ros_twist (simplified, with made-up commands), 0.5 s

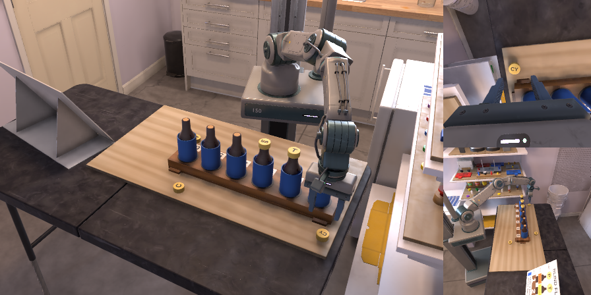R 730 186 103, -1 -1 -100, -29 -96 1, 55. Base. Camera 1541 107 851, -79 -18 -58, -21 98 -1

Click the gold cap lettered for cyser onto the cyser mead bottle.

twist: {linear: {x: 0.007, y: 0.007, z: -0.053}, angular: {x: 0.00, y: 0.00, z: 0.00}}
gripper: {position: 0.055}
cmd_vel: {linear: {x: 0.000, y: 0.000}, angular: {z: 0.000}}
